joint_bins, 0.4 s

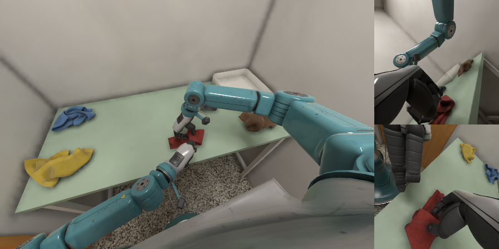R joints 65 38 -73 98 70 -76 -22, 449 -162 843, -8 -37 -93, 19 91 -37, 28, tips 15 26 124, 21 69 126, 4 68 125. L joints 35 20 -81 113 -26 -32 57, 350 -143 883, 37 -56 -74, -40 62 -67, 0, tips 21 -44 80, 17 -48 125, 6 -44 75. Torso joints 307. Base. Head -22 52. Camera 138 -28 1356, 57 -23 -79, -38 -93 0

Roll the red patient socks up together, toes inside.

128 125 128 127 127 128 129 88 128 129 128 128 126 128 128 128 128 128 128 128 128 128 128 128 0 128 128 128 128 128 128 128 128 128 128 128 128 128 128 128
